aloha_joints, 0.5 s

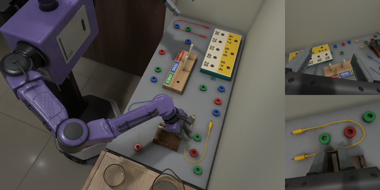R joints 78 29 86 83 26 71 49, 665 -111 38, 60 -1 -80, -1 -100 0, 28. L joints 151 104 54 139 56 69 -4, 482 302 334, 84 -25 -48, -38 -91 -18, 94. Torso joints 721. Camera 629 -547 974, -19 49 -85, 93 38 1
[2.637, 1.810, 0.944, 2.422, 0.978, 1.209, -0.077, 1.00, 1.355, 0.512, 1.494, 1.454, 0.447, 1.246, 0.858, 0.30, 0.721]

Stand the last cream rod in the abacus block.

[2.637, 1.810, 0.944, 2.421, 0.978, 1.208, -0.076, 1.00, 1.330, 0.513, 1.484, 1.457, 0.423, 1.226, 0.888, 0.30, 0.721]
